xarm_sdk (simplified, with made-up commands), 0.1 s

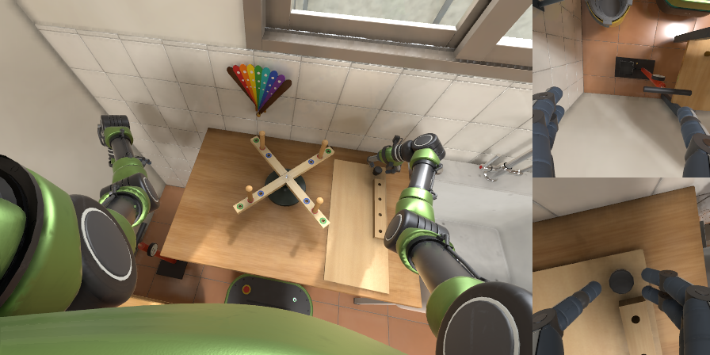R 669 -348 64, 21 -8 -97, -13 -99 5, 46, tips 0 -32 145, 12 31 146, -12 31 147. L 442 593 63, 0 0 -100, -100 0 0, 126, tips 0 75 145, 12 -74 147, -12 -74 147. Camera 98 13 908, 46 9 -88, 19 -98 0
right.set_servo_cartesian([668.7, -348.2, 63.9, 176.9, -12.7, -6.9])
right.set_gripper_position(308)
right.move_thumb(0.0, -31.7, 145.1)
right.move_index(11.5, 31.2, 146.3)
right.move_middle(-11.5, 31.0, 146.6)
left.set_servo_cartesian([442.3, 593.1, 63.3, 179.9, -0.1, -90.0])
left.set_gripper_position(850)
left.move_thumb(0.0, 75.2, 145.4)
left.move_index(11.5, -74.1, 146.5)
left.move_middle(-11.5, -74.1, 146.5)

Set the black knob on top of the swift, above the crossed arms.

right.set_servo_cartesian([668.6, -348.1, 41.7, 176.9, -12.9, -7.7])
right.set_gripper_position(215)
right.move_thumb(0.0, -26.5, 144.6)
right.move_index(11.5, 26.3, 145.8)
right.move_middle(-11.5, 25.7, 146.1)
left.set_servo_cartesian([442.5, 593.0, 63.2, 179.9, -0.1, -90.0])
